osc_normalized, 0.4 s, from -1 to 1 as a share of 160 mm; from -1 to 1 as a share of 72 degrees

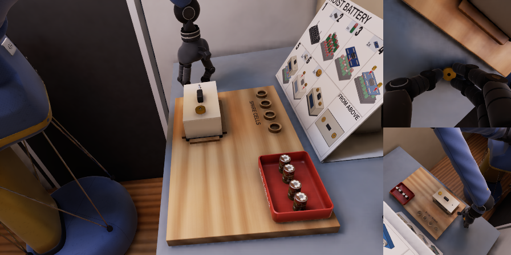R 653 -314 22, 0 0 -100, -100 -4 0, 14, tips 0 -18 176, 15 19 177, -15 17 177. Base. Camera 286 -1038 515, 30 71 -64, 86 -50 -15

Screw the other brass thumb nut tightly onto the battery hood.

[-0.066, -0.123, 0.346, 0.001, 0.001, 0.281, 1.00, 0.000, 0.000, 0.000, 0.000, 0.000, 0.000, 0.000, 0.000, 0.000, 0.000, 0.000, 0.000]
